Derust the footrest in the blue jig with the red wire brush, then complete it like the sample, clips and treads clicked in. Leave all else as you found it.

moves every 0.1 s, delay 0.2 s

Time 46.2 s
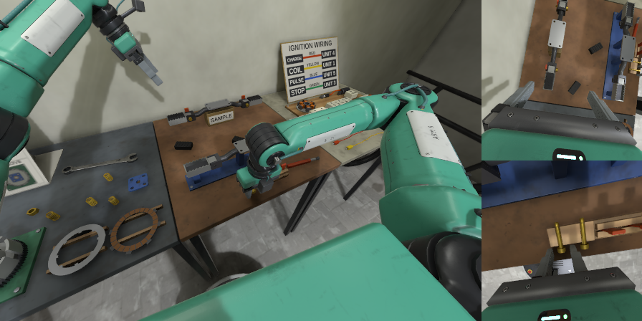C546 R511607319495599509589500546034e602547344 L430548396538591519545500411110e396533299 E481546

hold
hold
hold
hold
hold
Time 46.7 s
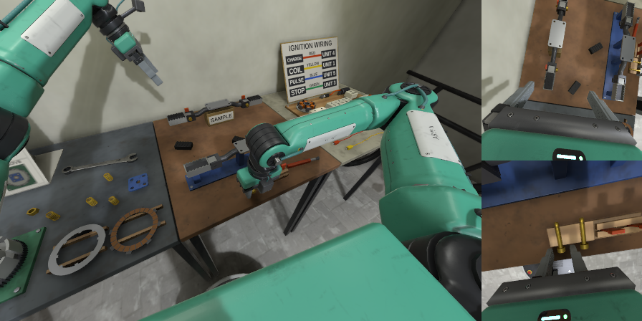C546 R511607319495599510589500547032e602547344 L430548396538591519545500411110e396533299 E481546

hold
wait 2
R500491499e500493499
R501483500e502487497
R506474505
R515470511
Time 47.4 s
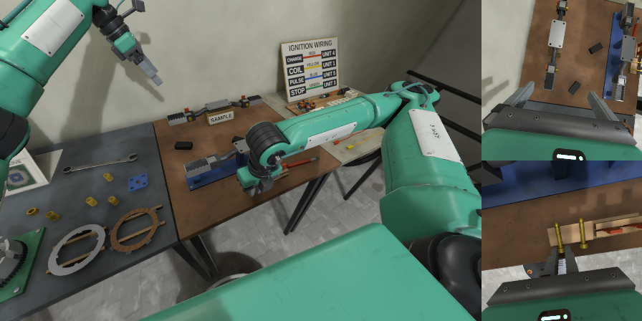C546 R511605319495599510589500547014e602546344 L430548396538591519545500411110e396533299 E481546

R526472521
R535478529
R540488534
R541496535e542511468
R542500535e536510468
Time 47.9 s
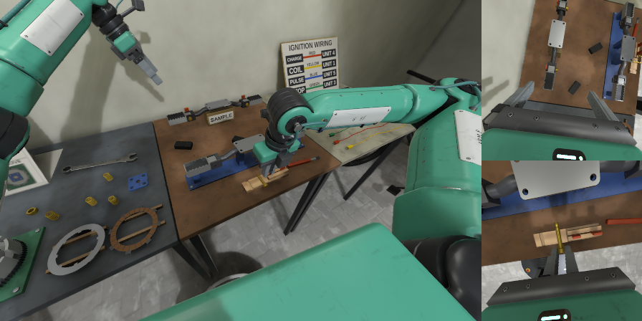C546 R523592330494599509588501547014e617541335 L430548396538591519545500411110e397533299 E481546

R541500535e531510470
R541501534e526509472
R538501532
R529501525
R518500516
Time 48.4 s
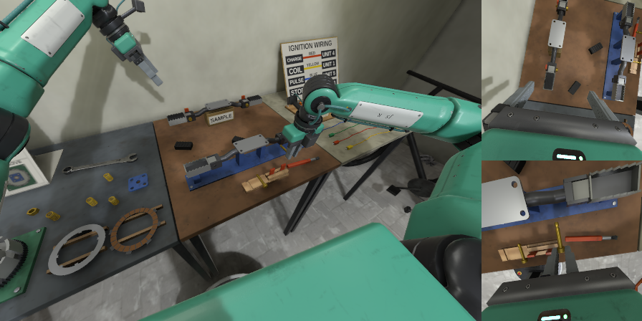C546 R542593347494599509588501547014e636547318 L430549396538591519545500411110e396533299 E481546

R508499507
hold
hold
hold
hold
hold
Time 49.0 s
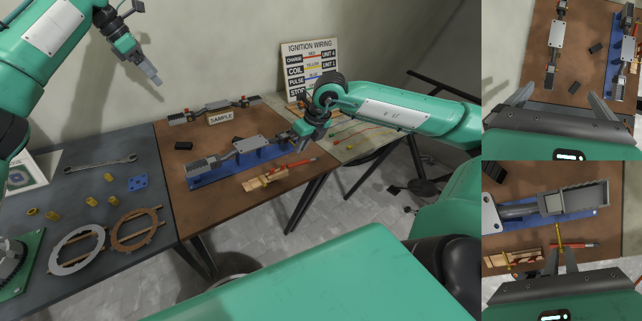C546 R551593355495599510589500547014e640549312 L430549396538591519545500411110e396533299 E481546

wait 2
R498503500499500500500
R498507502498501499500
R497506505
R496502507500500500500
R495499508
R494499509
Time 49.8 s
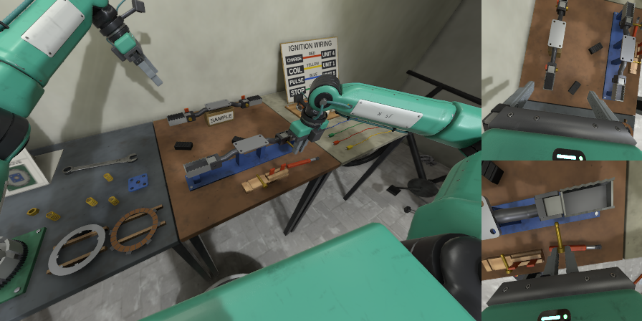C546 R550596357496600507589500546014e639550314 L430549396538591519545500411110e396533299 E481546

R493499511
R492499513
R491498515
R488499521
R486500527
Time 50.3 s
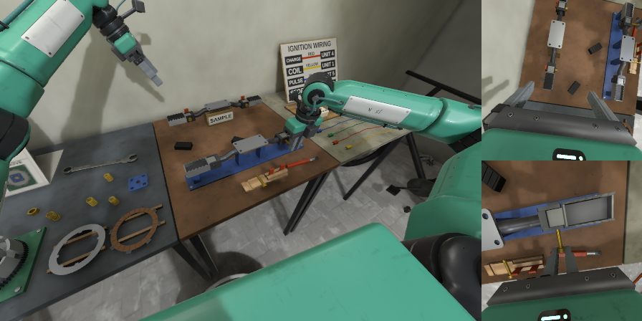C546 R548596362496600506589500546014e635549319 L430548396538591519545500411110e396533300 E481546

R484500530
R492499512
hold
hold
hold
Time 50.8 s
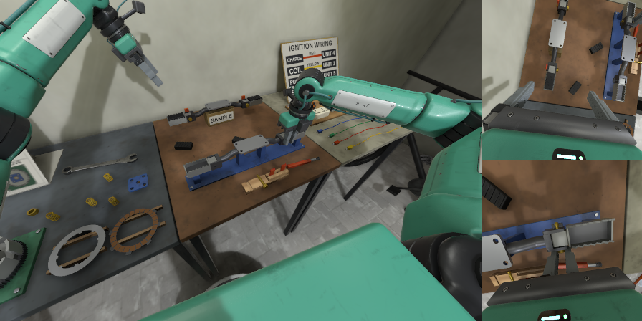C546 R544596368496600507589500546014e631549323 L430549396538591519545500411110e396533299 E481546

R497499500500500500510
R498499499500500500511 L500500498500500500460
R497499499 L505499494500497500460
R497498498 L511499489500494500460
R499496496 L522500480500488500461
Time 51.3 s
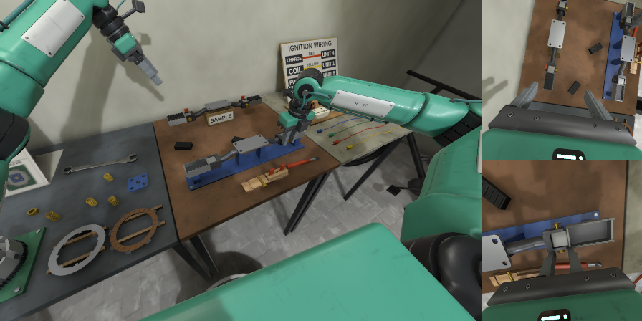C546 R544596369497600507589500546025e630549324 L430549395537591519546500411084e396533299 E481546

R500492494 L532503473500484500500
R503484495500501500500e501493498 L538507469500481500500
R506476498500504500503 L540511468500481500500e487505493
R515476503498514500500 L539517469499481500500e491502494
R524479507496524499500 L537521470499481500500
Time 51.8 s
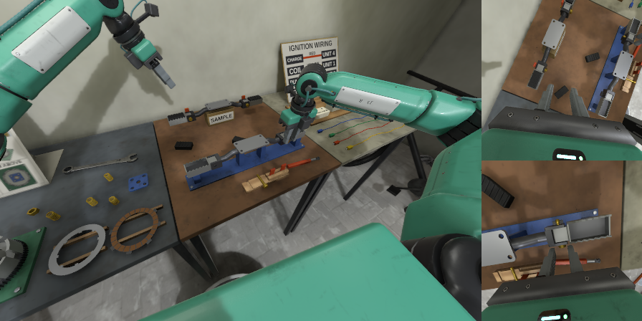C546 R545593367496600507589500546025e632547323 L444550386532591527564500423034e387537294 E481546

R531483509496530499500 L537523470499481500500
R531484509496531499500 L537523470499482499500
R525488507497525499500 L537522470499482499500
R516492505498517499500 L537523470499482499500
R508496502499509499500 L536523470499481500500
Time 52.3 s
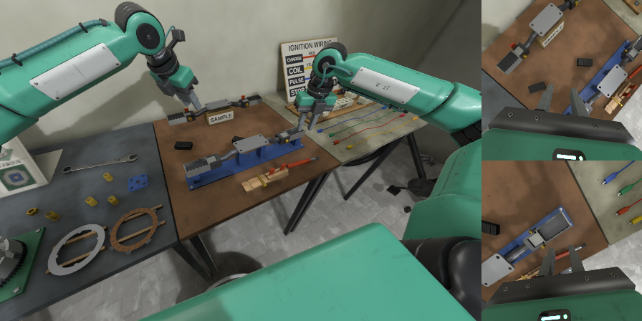C546 R558582372499600501600501502028e635545319 L465562369520591536588500452034e384537293 E481546

L536524470499481500500e520498512
L537523469499482499500e526496514
R499498498500500500500 L536523469499482499500
L536522470499481500500
L537523469499481500500
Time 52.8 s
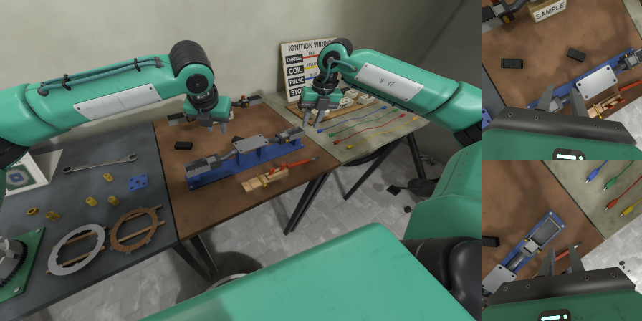C546 R561581373500600500600500490028e635545318 L485575354507592539599499483034e393537298 E481546

L537523469500482500500
L536523469500482499500
L536523469499481499500e546506514
L536523469499481499500e548506512
L536523469499482500500e548508510
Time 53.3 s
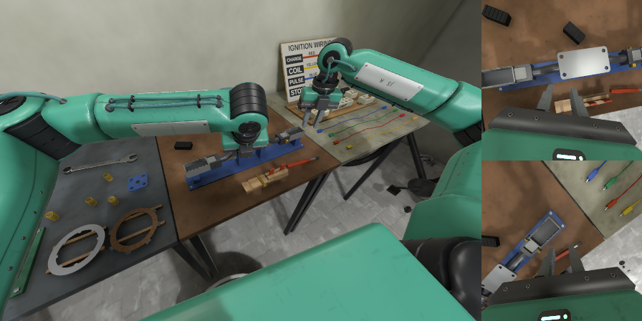C546 R561581373500600500600500490028e635545318 L504587338494592538599499517034e412538307 E481546

L533521471499484500500e545509507
L525516478499488500500e536508504
L515510485500492500500e523506502
L506504492500496499500e510505501
R499499499 L502500497
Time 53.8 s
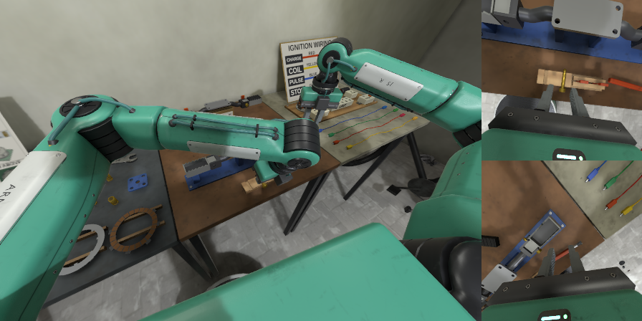C546 R561581373500600500600500490028e635545318 L520598325483593534590501543034e435541311 E481546

hold
hold
hold
hold
L499505499
L499511500
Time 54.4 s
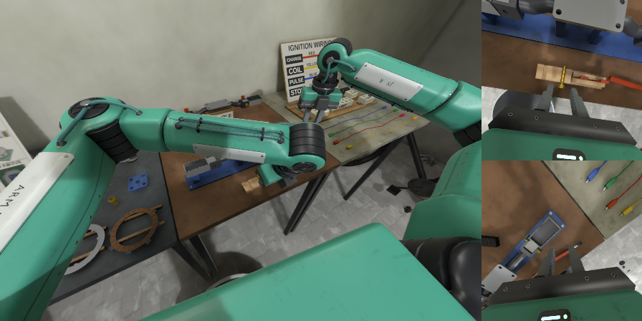C546 R561581373500600500600500490028e635545318 L522599324483593533589500545034e438542312 E481546

L499516500
L499519500
L499517499
L500513499
L500507499
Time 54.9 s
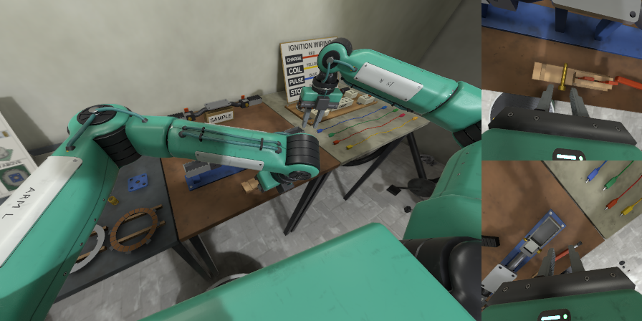C546 R561581373500600500600500490028e635545318 L521606324483593533589500545034e438545312 E481546

hold
L499499499
L499499499500500500466
hold
L499499499
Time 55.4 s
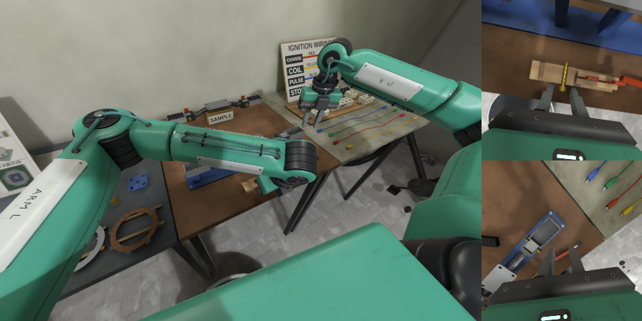C546 R561581373500600500600500490028e635545318 L521609324483593533589500545034e438548312 E481546

hold
hold
hold
L500493499
L499486499
L495479498
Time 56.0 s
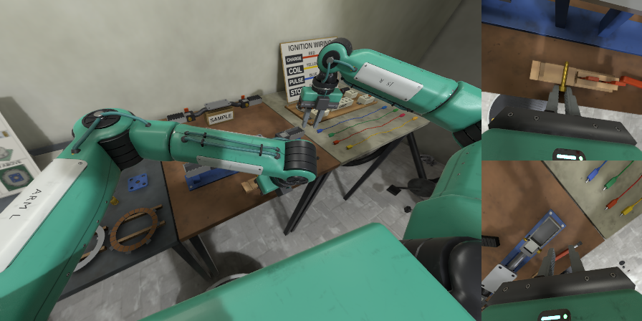C546 R561581373500600500600500490028e635545318 L521609324483593533589500545013e438548312 E481546

L489477497
L475482497
L462487497e464492496
L454490496e456492493
L452490495
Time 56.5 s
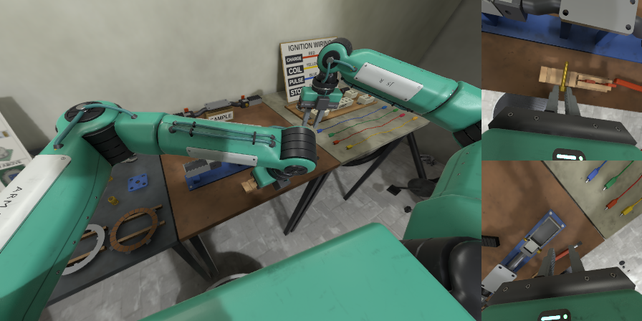C546 R561581373500600500600500490028e635545318 L516600324483593533589500545013e432543311 E481546

L454492495500500501500
L457491496
L468493497
L479495498
L490498498
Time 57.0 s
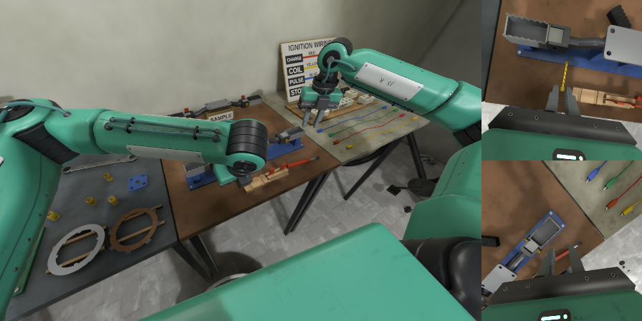C546 R561580373500600500600500490028e635545318 L495596322483593533589500545013e410540306 E481546

hold
hold
L500499499
L500500499
L499504501
L499509503500501499500
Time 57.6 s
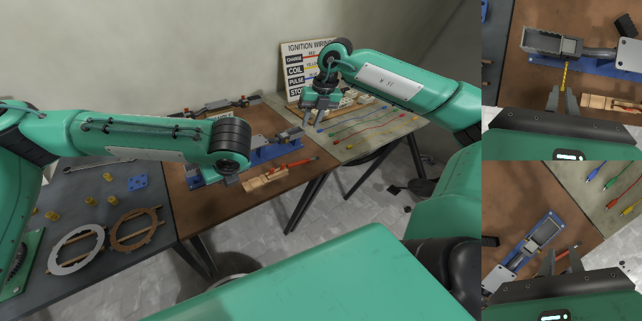C546 R561581373500600500600500490028e635545318 L488595322483593533589500545013e404540304 E481546

L497507505
L496503506
L495500507
L494499509
L493498512e496499498
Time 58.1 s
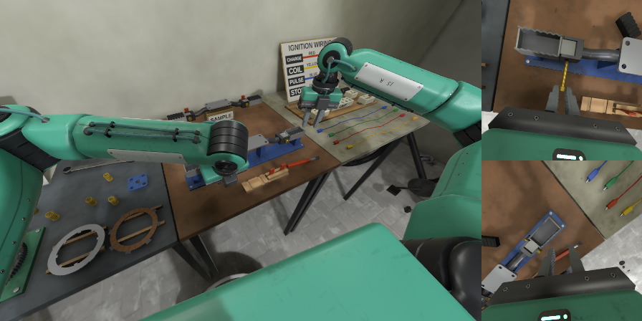C546 R561581373500600500600500490028e635545318 L487597324484593533590500544013e403542304 E481546

L493498514e494497497
L493499514
L492499514
L492498514
L493498513
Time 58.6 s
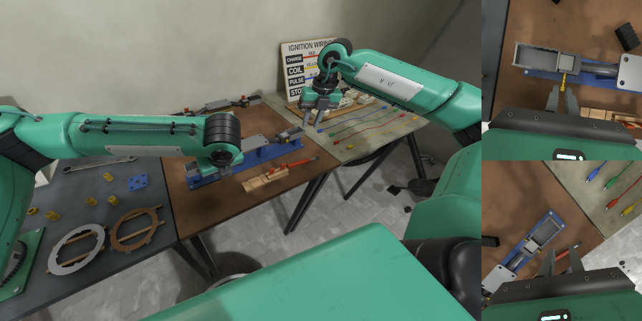C546 R561580373500600500600500490028e635545318 L484597331484593533590500544013e400542303 E481546

L496498507
L499498502
hold
hold
L499499500501500500510
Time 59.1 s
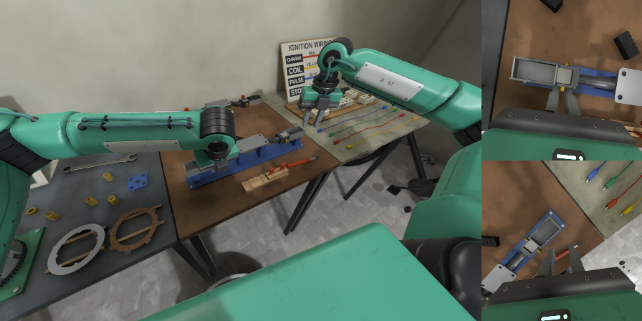C546 R561580373500600500600500490028e635545318 L481597335484593532590500544013e398542302 E481546

L499499500501500500512
hold
L498498499
L500495496
L502490494500501500500
L507480494499505500500
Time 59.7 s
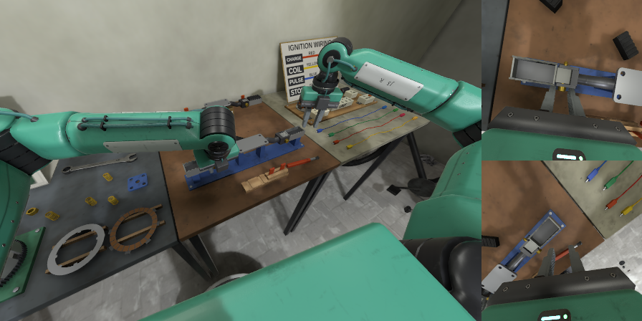C546 R561580373500600500600500490028e635545318 L481597335484593533590499544025e398542302 E481546

L513474497498511500503
L523479499495521501500
L532490500492530502500
L536499501491535503500e523502510
L537502501492536503500
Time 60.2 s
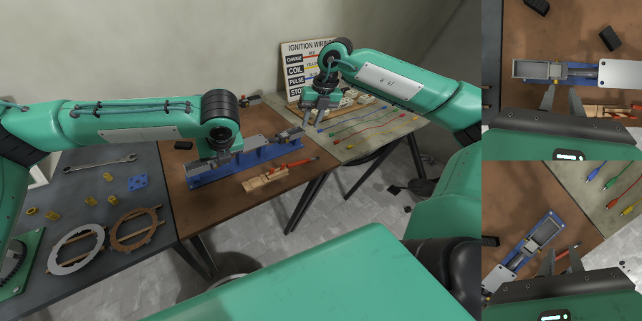C546 R561580373500600500600500490028e635545318 L487588334489594531596501529028e401538303 E481546

L537503500492536503500
L537504499491536504500
L536504500491537504500
L536504500492537504500
L535503500492536503500
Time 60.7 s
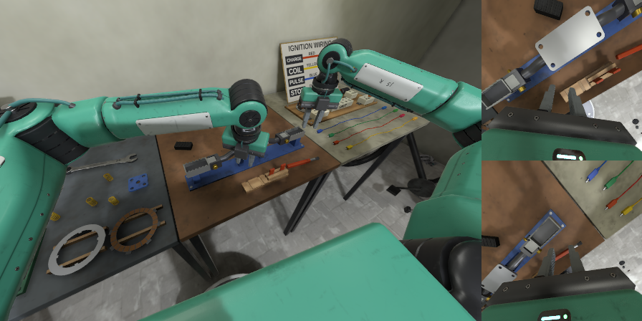C546 R561581373500600500600500490028e635545318 L506590335500598519594506466028e415541308 E481546

L534503499492535503500
L529503499493530503500
L522502499495523503500
L511500500498513501500
L503499499
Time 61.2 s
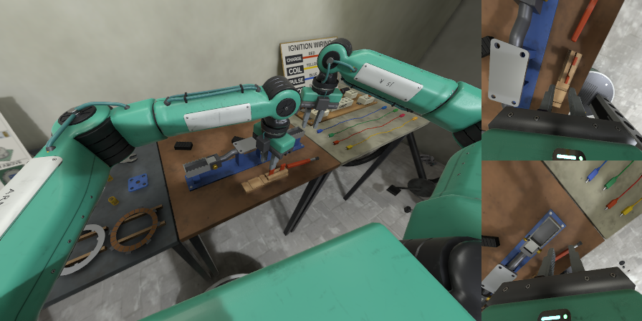C546 R561581373500600500600500490028e635545318 L523592336501600504559502420028e434545312 E481546

hold
L499499499500500500500
L500499499
hold
L499500498
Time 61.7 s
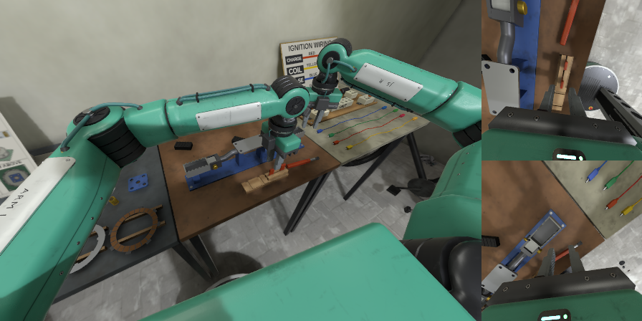C546 R561581373500600500600500490028e635545318 L527593336500600500545500411028e437546312 E481546

L499503498e501499500
L500508499
L500513499
L500516499
L499515499
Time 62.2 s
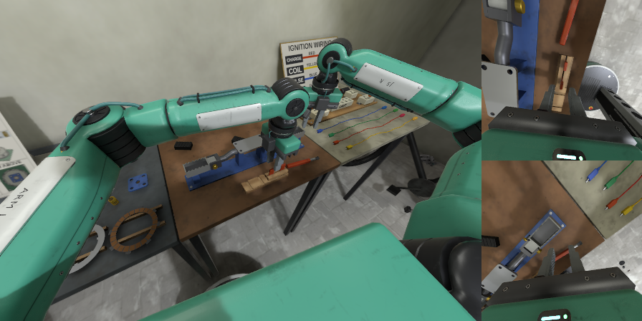C546 R561581373500600500600500490028e635545318 L527594336500600500545500411028e437546312 E481546

L499511499
L499505499
hold
hold
L500499498500500500472
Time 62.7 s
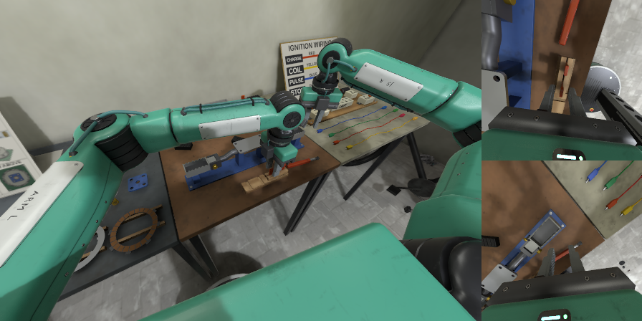C546 R561581373500600500600500490028e635545318 L527601336500600500545500411028e437550312 E481546

hold
hold
L499499499
hold
hold
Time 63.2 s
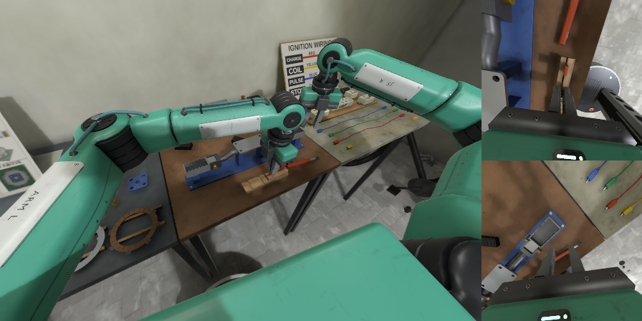C546 R561581373500600500600500490028e635545318 L527601336500600500545500411004e437550312 E481546

L500493499
L499486499
L497480499
L493477500
L482473502
L470470505
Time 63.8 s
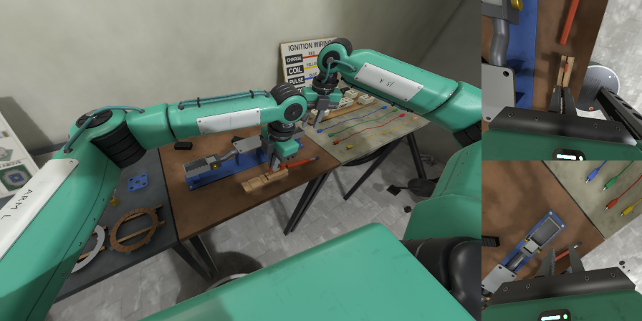C546 R561581373500600500600500490028e635545318 L527595336500600500545500411004e437547312 E481546

L461468507e469483495
L457468507
L453474508
L450483509
L447491511
